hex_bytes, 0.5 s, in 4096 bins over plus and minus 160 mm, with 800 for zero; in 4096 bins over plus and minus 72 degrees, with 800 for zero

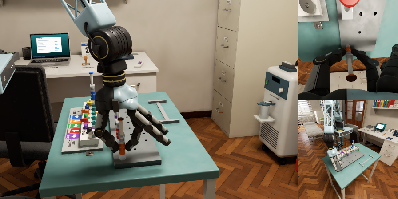R -82 401 752, 6 100 0, 100 -6 8, 14, tips 0 -19 176, 30 125 157, 0 18 179, -30 122 159. Camera 466, 0 34 94, 100 1 0

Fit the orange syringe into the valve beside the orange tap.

8108046F98018027EBFFF8008167E880077D8638007D67E0800793860
